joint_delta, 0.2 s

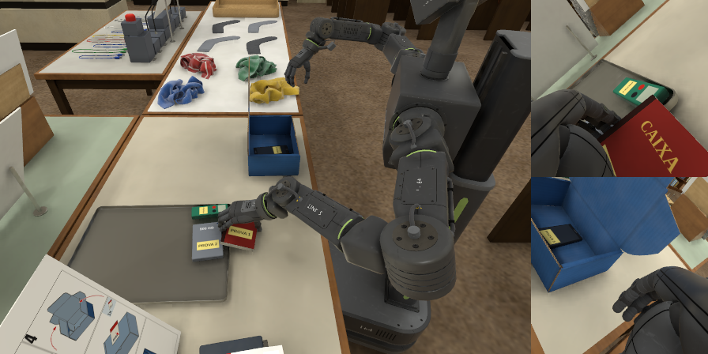R joints 100 79 -88 117 106 -64 -6, 446 -264 157, -7 5 -100, 71 71 -1, 44, tips 13 11 104, 18 68 105, 3 68 105, -11 69 102, -23 70 92. L joints 53 94 -75 133 25 -46 82, 443 355 21, 23 -4 -97, -96 -19 -22, 81, tips 13 16 101, 18 -83 106, 3 -79 106, -11 -79 102, -23 -79 90. Torso joints 566. Base. Camera 210 841 642, 24 -72 -65, -95 -32 1

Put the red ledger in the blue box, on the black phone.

R500499500499500500500501t500499500i500501500m500500500r500500500l500500500 L500499500499499500500486t499472506i500510502m500511499r501507501l500500500 B500500500
